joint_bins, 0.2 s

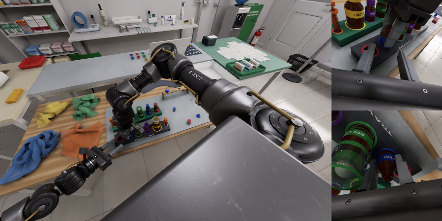R joints 90 9 -112 104 -62 -13 140, 478 -43 53, 13 12 -98, -68 73 0, 32. L joints 50 43 -96 116 6 -11 -129, 447 30 76, 36 -88 -31, -92 -38 0, 43. Torso joints 696. Base. Head -36 51. Camera 112 -44 636, 51 -37 -78, -59 -81 0

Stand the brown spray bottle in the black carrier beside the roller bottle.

128 128 128 128 128 128 128 102 128 128 128 128 128 128 128 99 128 128 128 128 128 128
